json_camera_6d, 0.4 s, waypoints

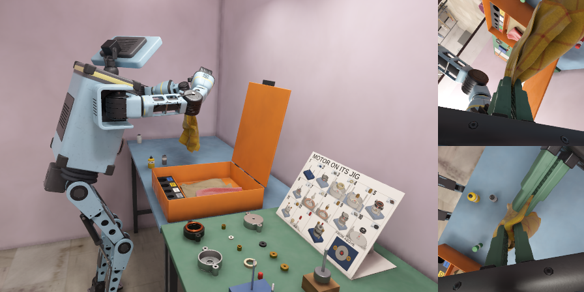R -163 -225 1781, -40 81 43, 47 -22 85, 11. L -183 -232 1820, 19 66 -73, 83 29 47, 3. Base. Camera 642, 5 -96 -28
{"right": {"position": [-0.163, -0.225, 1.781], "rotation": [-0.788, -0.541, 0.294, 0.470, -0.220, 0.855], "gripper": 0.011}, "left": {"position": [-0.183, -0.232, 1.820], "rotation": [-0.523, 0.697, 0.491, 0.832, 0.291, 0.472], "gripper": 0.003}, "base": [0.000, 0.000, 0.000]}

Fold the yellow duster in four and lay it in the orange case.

{"right": {"position": [-0.161, -0.228, 1.779], "rotation": [-0.784, -0.543, 0.301, 0.477, -0.219, 0.851], "gripper": 0.023}, "left": {"position": [-0.183, -0.232, 1.820], "rotation": [-0.523, 0.696, 0.492, 0.832, 0.291, 0.472], "gripper": 0.000}, "base": [0.000, 0.000, 0.000]}
